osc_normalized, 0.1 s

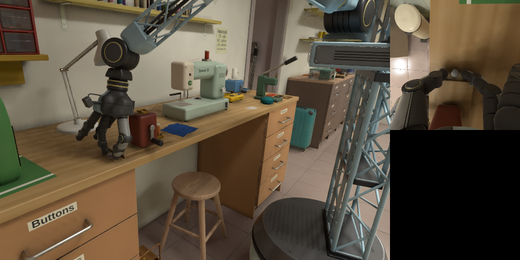R 691 617 25, 5 22 -98, 96 -27 -1, 30, tips 0 -28 176, 30 124 158, 0 25 178, -30 124 158. Camera 205 1169 327, 35 -88 -32, -93 -38 3

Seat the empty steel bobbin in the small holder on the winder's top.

[0.000, 0.002, -0.016, 0.000, 0.000, 0.000, 0.60, 0.000, -0.014, 0.006, 0.000, 0.010, -0.012, 0.000, 0.027, 0.006, 0.000, 0.008, -0.007]
